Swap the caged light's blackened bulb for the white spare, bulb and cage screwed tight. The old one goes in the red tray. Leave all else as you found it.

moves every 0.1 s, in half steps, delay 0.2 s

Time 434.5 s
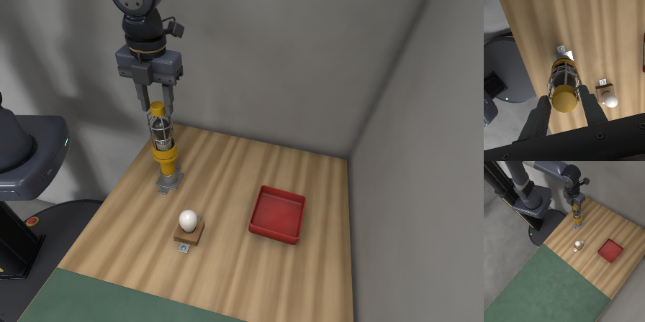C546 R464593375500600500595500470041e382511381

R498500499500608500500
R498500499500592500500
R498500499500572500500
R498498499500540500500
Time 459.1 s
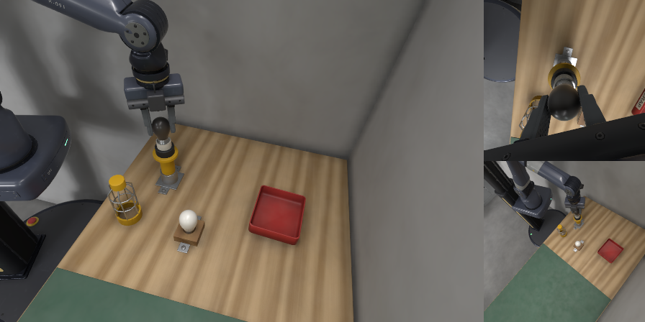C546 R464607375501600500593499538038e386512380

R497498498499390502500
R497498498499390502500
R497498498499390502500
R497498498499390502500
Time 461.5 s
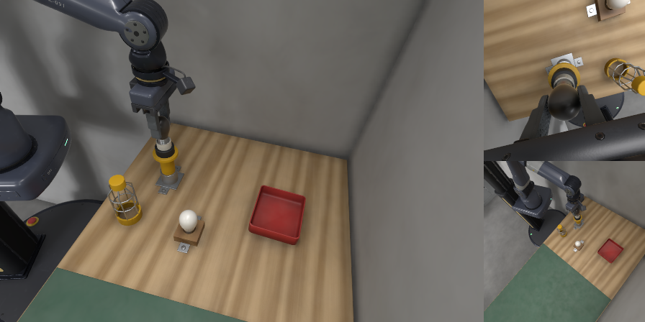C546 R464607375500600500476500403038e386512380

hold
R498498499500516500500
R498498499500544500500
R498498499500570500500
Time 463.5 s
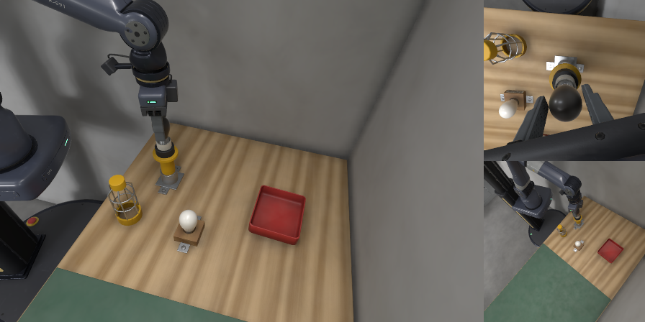C546 R464607375500600500497500600049e387512380

R498498499500604500500
R498498499500596500500
R498500499500582500500
R498500499500556500500
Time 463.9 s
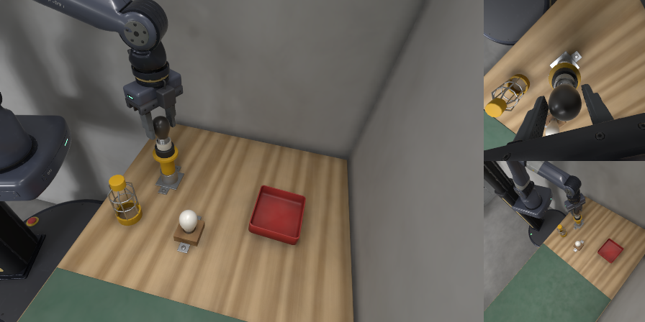C546 R464607375500600500575500566049e386512380

R498500499500524500500
hold
R500498500
R500498500500500500495
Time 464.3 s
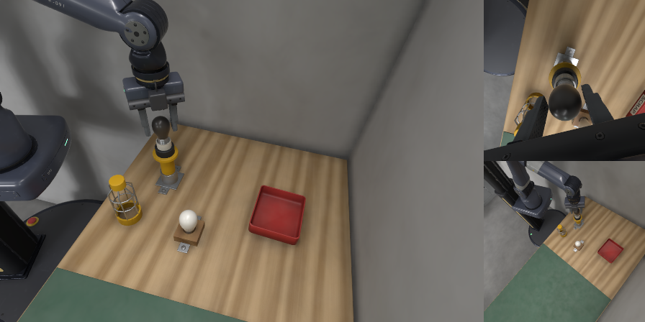C546 R464607375500600500593500537049e387512380

hold
R498500499500500500495
hold
R498500499500500500495
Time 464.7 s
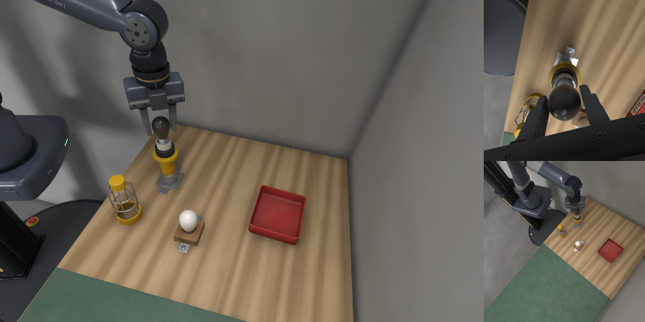C546 R464607375500600500593500537044e387512380

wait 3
R498500499500500500495
hold
hold
R498498499500472500500
R498498499500440500500
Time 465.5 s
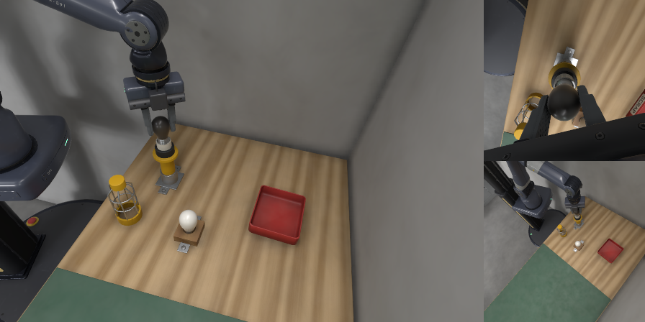C546 R464607375500600500593500537038e387512380

R498498499500418500500
R497498498500404500500
R497498498500398500500
R497496498500394500500
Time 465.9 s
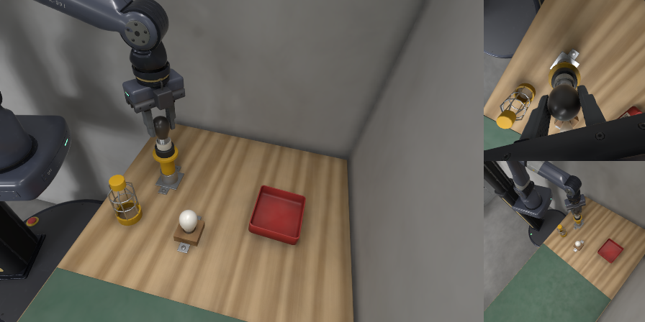C546 R464607375500600500571500570038e387512380

R497496498502394501500
R497496498502396501500
R497496498500398500500
R497496498500396500500
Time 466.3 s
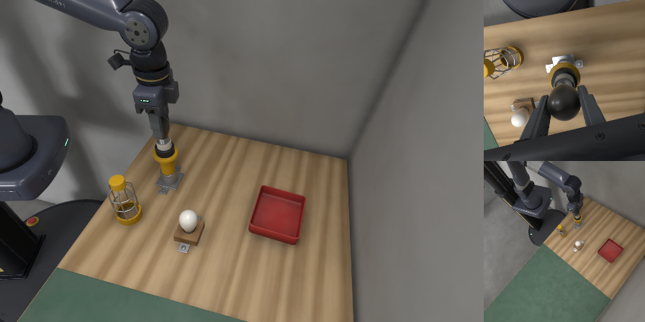C546 R464607375500600500491500600038e386512380

R497496498500396500500
R497496498500396500500
R497496498499394502500
R498494496499396502500
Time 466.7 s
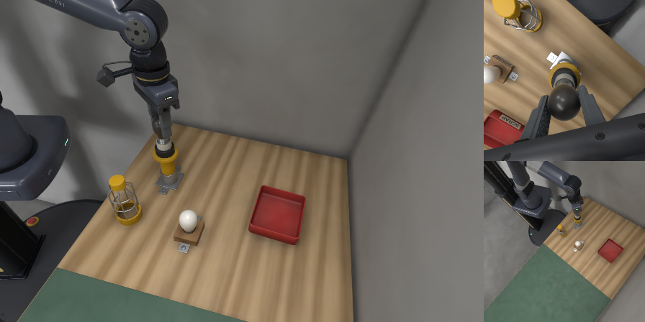C546 R464606375501600500423500564038e386512380

R498494496500396500500
R498494496502396501500
R498494496499396502500
R498494496499396502500
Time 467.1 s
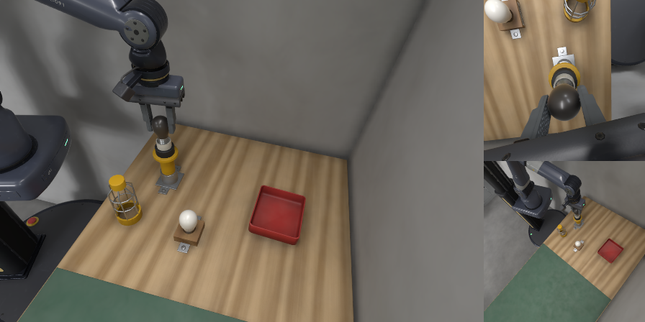C546 R464606376501600500401501489038e386512380

R498494496500394500500
R498494496500398500500
R499494497500410500500
R499494497500430500500
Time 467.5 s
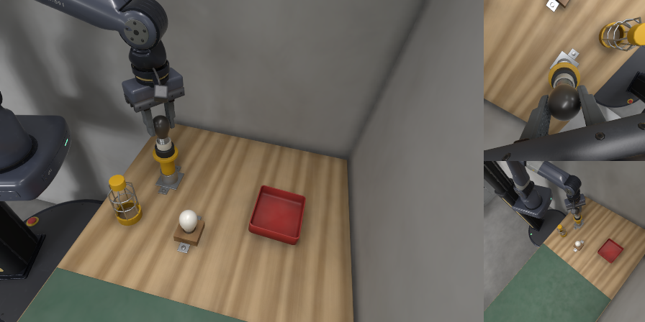C546 R464606375500600501430501428038e386512380

R499494497500460500500
hold
hold
hold
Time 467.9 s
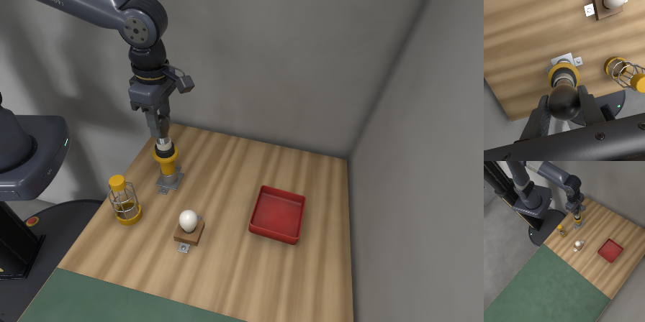C546 R464605375500600500475500403038e386512380

R498484499
R501470498
R516472493498502499500
R534482486499502497500
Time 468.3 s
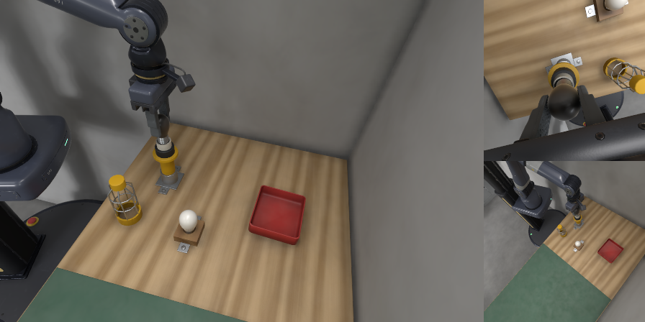C546 R464603375500600500476500403038e385512380

R562498475498504492500
R587510464495506485500
R605524459494508480500
R610530457492508474500
